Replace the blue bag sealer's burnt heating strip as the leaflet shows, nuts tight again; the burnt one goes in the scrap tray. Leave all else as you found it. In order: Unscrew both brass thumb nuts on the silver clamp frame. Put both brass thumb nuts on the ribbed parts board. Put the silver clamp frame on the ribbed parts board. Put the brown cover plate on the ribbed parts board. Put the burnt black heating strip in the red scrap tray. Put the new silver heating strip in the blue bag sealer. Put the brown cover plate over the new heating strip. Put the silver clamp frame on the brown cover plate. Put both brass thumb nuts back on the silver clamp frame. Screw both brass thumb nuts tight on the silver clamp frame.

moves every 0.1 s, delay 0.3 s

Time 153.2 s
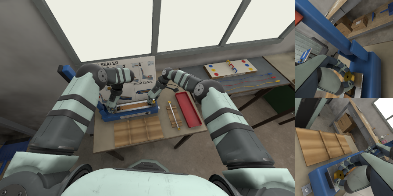C557 R508663350499600500418500443017t511525604i520554605m505555605r491536547e548581306 L446663337500600500547500588018t512475604i520445605m505446605r491464547e453571313 E504557

R501498498500546500500t500499500i499500500m500501500 L500498499500545500500t500501500i500499500m500499500
R501498498500552500500t500498500i500501500m500502500 L501499498500552500500t500501500i500498500m500499500
R500498498500555500500t501494500i500505500m500506499r500499501e519474496 L501499498500554500500t500506500i500495500m500495500r500500501
R499499499500555500500i500506499r501499504 L500499498500554500500t501506500i500495500m500495500r500501504
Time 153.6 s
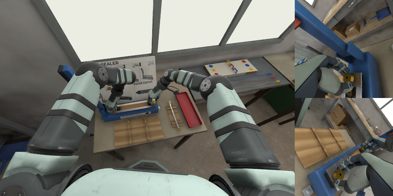C557 R508663350501600500403501474021t511523604i521556605m505557606r491536547e556570306 L446662337500600500573500568022t511477604i520444605m505443605r491465547e456565312 E504557

R499499499500554500500i499505500m500503500r501498505 L499499499500554499500t502505500r500501506
R499499499500554500500i500502500r500499505e498496500 L499499499500554499500t502502500r500501506
R499499500500555499500r500500504 L500499499500554499500t501500500r500500504
R499500500500555499500i500499500r500500503 L500500499501554499500r500500503
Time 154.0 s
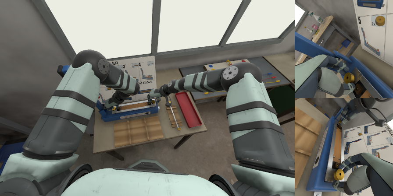C557 R508663350500600499415500553031t512518604i520561605m505562605r491535550e562561305 L445662337500600499600500492031t511483604i520439605m505439605r492466549e459554310 E504557

R499500500501551499500t501503500i500497500m500497500r500500502 L499500499501551499500t500496500i500503500m500503500
R498499501501544499500t501507500i500494500m500493500 L499499499500544500500t500493500i500506500m500507500
R498500500500540499500t500509500i500491500m500495500 L499499500500539500500t500490500i500509500m500507500
R500501499500530499500t500503500i500495500m500494500e473520500 L500500500501529499500t500496500i500504500m500505500
